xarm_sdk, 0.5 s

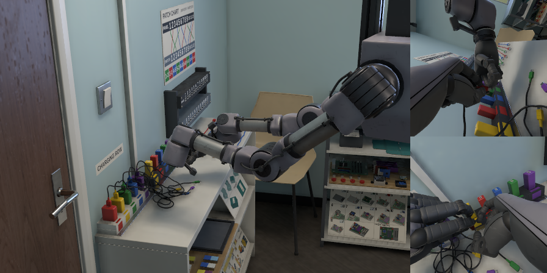R 739 38 88, 12 86 -50, 98 -18 -7, 9, tips 16 30 109, 22 63 109, 5 43 74, -11 40 66, -27 38 60. L 736 55 118, 66 -33 -67, -5 88 -47, 0, tips 22 -48 120, 22 -62 126, 5 -66 125, -11 -33 67, -26 -32 61. Base. Camera -266 1367 785, 52 -78 -34, -84 -55 -3
right.set_servo_cartesian([739.0, 38.0, 88.0, -171.5, -59.4, 72.4])
right.set_gripper_position(76)
right.move_thumb(15.6, 29.5, 108.6)
right.move_index(22.3, 62.8, 109.0)
right.move_middle(5.0, 43.4, 74.0)
right.move_ring(-11.3, 40.2, 65.6)
right.move_little(-27.1, 37.8, 59.6)
left.set_servo_cartesian([735.8, 54.6, 118.0, -144.9, 34.6, -155.2])
left.set_gripper_position(4)
left.move_thumb(22.0, -48.4, 119.9)
left.move_index(21.8, -62.2, 125.9)
left.move_middle(5.0, -65.6, 125.5)
left.move_ring(-10.6, -32.7, 67.4)
left.move_little(-25.9, -32.2, 60.6)
base.move(0.0, 0.0, 0.0)

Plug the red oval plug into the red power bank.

right.set_servo_cartesian([736.1, 8.7, 88.8, -171.6, -59.4, 72.4])
right.move_thumb(15.6, 29.6, 108.6)
right.move_index(22.2, 63.4, 109.2)
right.move_middle(5.0, 43.4, 73.8)
right.move_ring(-11.5, 39.7, 65.4)
right.move_little(-27.1, 37.8, 59.7)
left.set_servo_cartesian([735.5, 54.2, 117.7, -145.0, 34.5, -155.2])
left.set_gripper_position(0)
left.move_thumb(22.6, -58.8, 115.1)
left.move_index(20.7, -49.0, 120.4)
left.move_middle(5.0, -65.8, 125.5)
left.move_ring(-11.0, -32.7, 67.5)
left.move_little(-25.8, -32.8, 60.3)
base.move(0.1, -0.1, 0.0)
